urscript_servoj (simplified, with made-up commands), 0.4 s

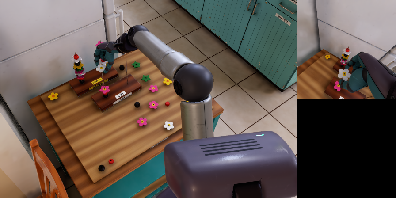R joints 17 32 8 78 39 45 -36, 667 3 241, -3 37 -93, 98 17 4, 21, tips 15 21 124, 15 70 125, 7 44 67, -10 42 59, -22 41 54. Torso joints 665. Base. Camera -91 335 1141, 47 -35 -81, -58 -82 2
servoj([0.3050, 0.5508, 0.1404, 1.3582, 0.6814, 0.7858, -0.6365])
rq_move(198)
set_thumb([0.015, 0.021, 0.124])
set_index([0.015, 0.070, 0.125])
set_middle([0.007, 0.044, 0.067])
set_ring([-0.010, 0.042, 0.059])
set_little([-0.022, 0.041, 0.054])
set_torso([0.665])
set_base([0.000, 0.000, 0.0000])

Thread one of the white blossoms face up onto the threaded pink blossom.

servoj([0.3598, 0.6682, 0.2205, 1.4598, 0.7679, 0.6094, -0.8229])
rq_move(237)
set_thumb([0.015, 0.026, 0.124])
set_index([0.016, 0.066, 0.124])
set_little([-0.021, 0.041, 0.055])
